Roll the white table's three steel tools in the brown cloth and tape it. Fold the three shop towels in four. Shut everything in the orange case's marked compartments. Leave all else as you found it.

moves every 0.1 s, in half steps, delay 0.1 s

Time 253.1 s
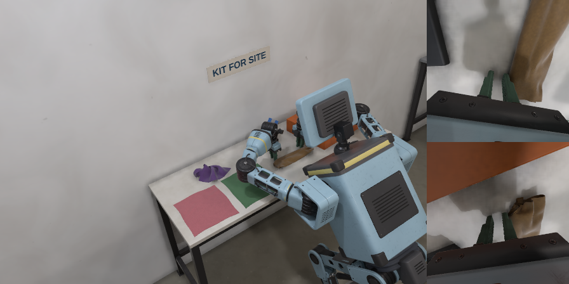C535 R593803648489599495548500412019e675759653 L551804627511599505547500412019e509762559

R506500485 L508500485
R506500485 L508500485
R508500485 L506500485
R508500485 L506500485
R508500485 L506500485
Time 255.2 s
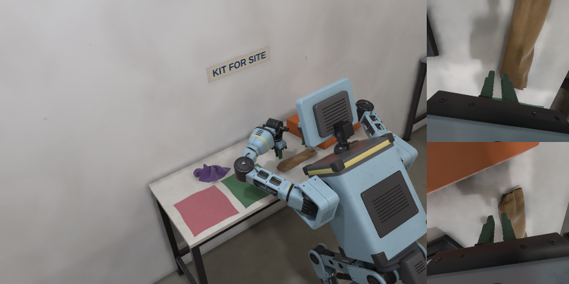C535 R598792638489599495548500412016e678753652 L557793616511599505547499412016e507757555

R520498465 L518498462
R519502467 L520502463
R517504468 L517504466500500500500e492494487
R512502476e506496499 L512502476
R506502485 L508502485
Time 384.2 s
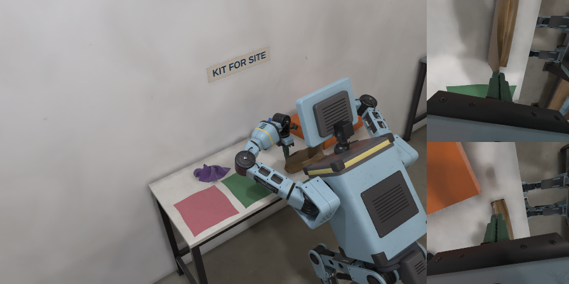C535 R616782626515599491546485412002e680745650 L565781600512599489537485408001e508746552

hold
hold
R509508483502504510500 L509504483505496509500
R518514464507508519500 L515508466512492516500
R525520455513506520500 L523516457516494517500
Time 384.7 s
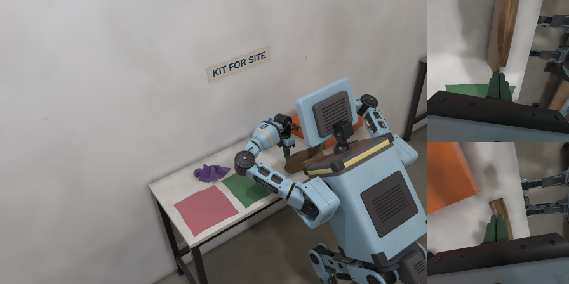C535 R616783624510599492544489411002e682745650 L566782598508599491540489409001e508745552

R523526455516504517500 L521526457516496513500
R520536461516502513500 L519538458517498511500
R518542464517502509500e510494498 L516546464517498509500
R514546472515500506500 L515550470515500506500e493504491
R511544479513500506500 L512548477513500506500
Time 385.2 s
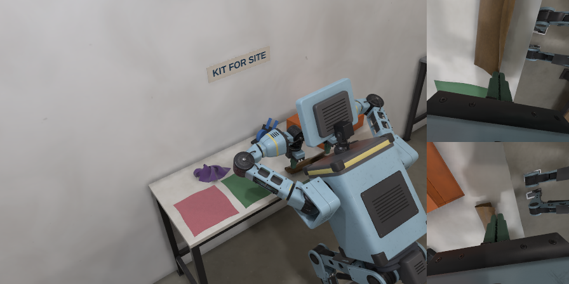C535 R622792613497600507542508410002e689745650 L571791587497600507543507410001e506744548

R508538489509500505500 L506542489511500506500
R505532495508500503500 L503536494508500503500
R503526496504500503500 L500528498504500503500
R500520498504500503500 L498520500
R502514500 L500512502502500500500
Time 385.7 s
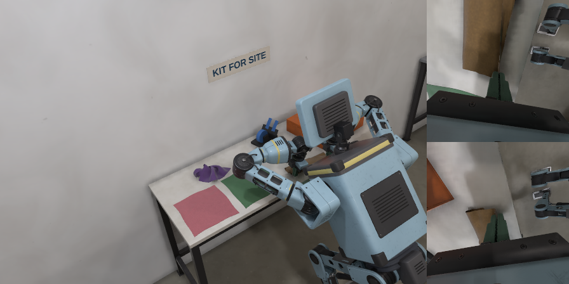C535 R623801611492599515542516411002e688748651 L573801584493599514542516411001e506747549

R502508500 L500508502
hold
hold
hold
R500500500500500500515 L498500498500500502514
R500500500500500500507 L498500500500500502507
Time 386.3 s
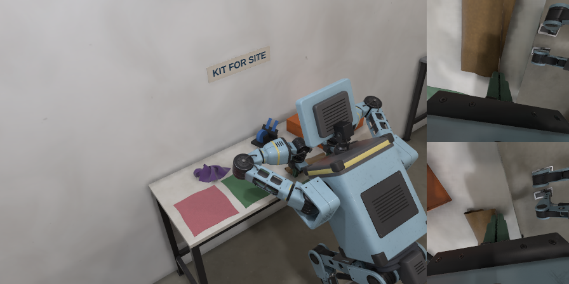C535 R623802611492599515542517411004e688748651 L573802585493599515542516411002e505747549

L500500500
R500500500500500500497
hold
R500500500500500500503
R500500500500500500508 L500500500500500500507
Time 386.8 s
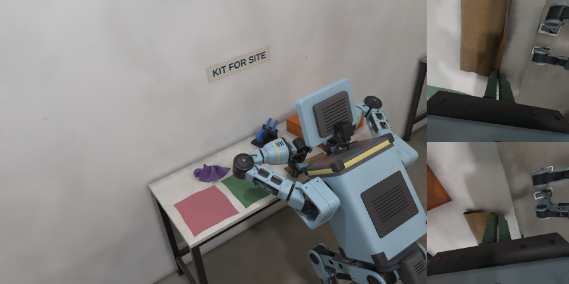C535 R623802611492599515542517411006e688748651 L572802585492599515542516411007e506747549

hold
hold
hold
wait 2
R502492500493500495506 L500492500493500495506
R502482500483500491514 L500484500483500491514
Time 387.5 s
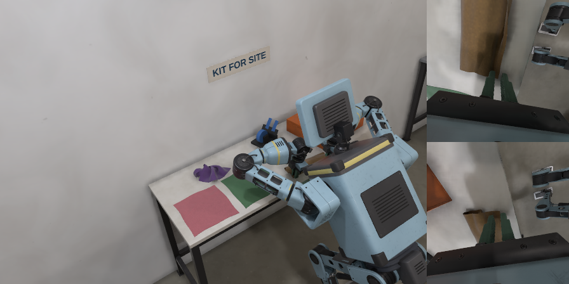C535 R623802611493599514542516411014e688748651 L572802584493599514542516411019e505748549

R502480502481500491500 L498482502481500491500
R503484505485500492510 L497484504485500494510
R503488509489500494500 L495486505489500494500
R502490510492500497509 L495490507492500497509
R504494511 L497494510
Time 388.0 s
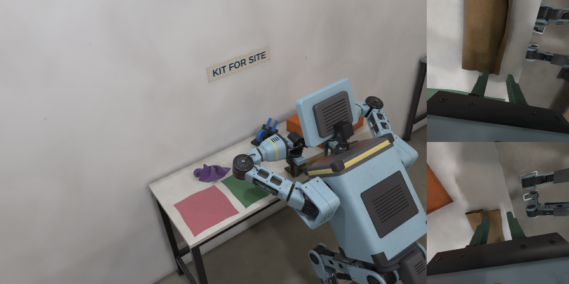C535 R624797612500600501543501410045e690750651 L572798586500600501543501410045e505748549

R502496510500500500503 L497496510498500500503e502494500
R501498508 L497496508
R501498506
hold
hold
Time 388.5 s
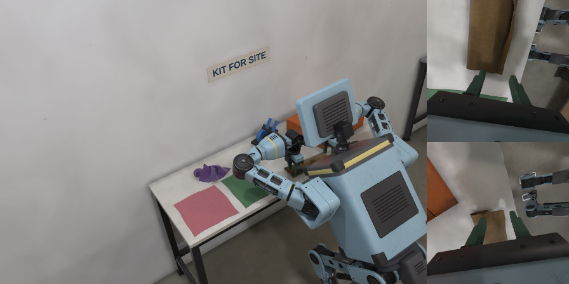C535 R624796615500600500543500410050e692750651 L571797587500600499543499410050e505747549

hold
R498502500 L500504502
R498508500 L500508502
R498512500 L500510500
R496512497 L502510500
R496510499e496498499 L502512502
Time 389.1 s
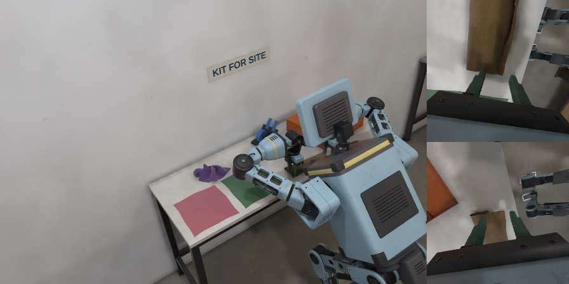C535 R624798615500600500543500410050e691751651 L571798588500600499543499410050e505748549

R498510500 L502512502
R498510500 L500510500
R498512500 L500510500
R500512500 L500512500
R500512500 L500512500
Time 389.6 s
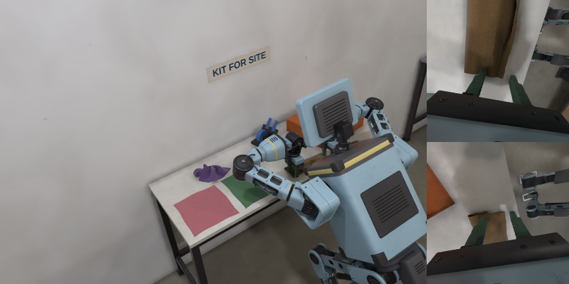C535 R623801614500600500543500410050e691751651 L571801588500600499543499410050e505750550

R500510500 L500512500
R500506500
hold
L500500500
R500500500
hold
R500502500 L500502500
R500504500
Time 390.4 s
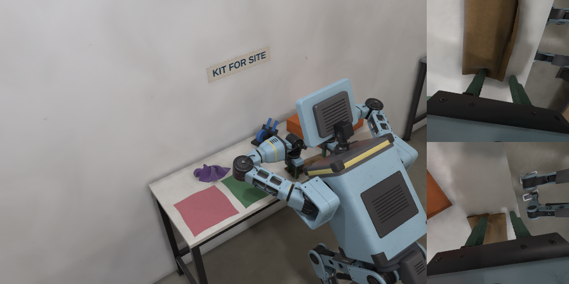C535 R623803614500600500543500410050e691752652 L571804588500600499543499410050e505751550

R500504500 L500504500
R500504500 L500504500
R500504500 L500504500
R500504500500500500494 L500504500500500500494
R500504502 L500504502
